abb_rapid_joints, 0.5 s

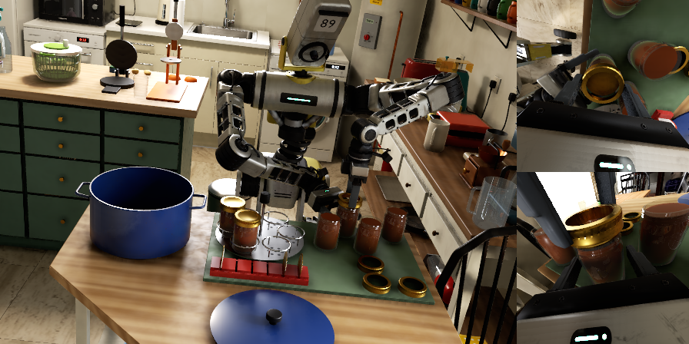R joints 66 -3 -121 105 -22 -81 -72, 359 171 59, 79 57 -22, 59 -81 0, 82. L joints 124 42 -130 123 -76 65 157, 359 172 130, 0 0 -100, 100 -4 0, 72. Torso joints 447. Base. Camera 1859 -167 817, -92 4 -39, -1 99 12
T_ROB_R: MoveAbsJ [66.4,-3.5,-121.2,105.1,-22.0,-81.1,-71.8], vmax, fine, tool0;
T_ROB_R: g_MoveTo 81.5;
T_ROB_L: MoveAbsJ [123.8,42.2,-129.6,123.3,-76.3,64.6,157.1], vmax, fine, tool0;
T_ROB_L: g_MoveTo 71.9;
Set_torso [447.3];
Set_base [0.0,0.0,0.0];

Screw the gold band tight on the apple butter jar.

T_ROB_R: MoveAbsJ [66.4,-3.5,-121.3,104.9,-22.0,-81.0,-71.7], vmax, fine, tool0;
T_ROB_L: MoveAbsJ [120.7,42.3,-129.5,123.2,-79.5,63.7,158.3], vmax, fine, tool0;
T_ROB_L: g_MoveTo 63.0;
